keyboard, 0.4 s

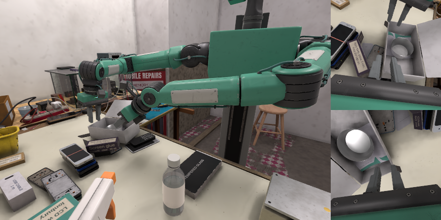R -314 281 665, -13 99 5, -62 -4 -78, 22. L -182 268 588, -70 63 34, 42 -2 91, 20. Camera 376, -1 35 94, 100 2 0

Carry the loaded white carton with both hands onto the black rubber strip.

R> d1 s8 i5 q11 j2
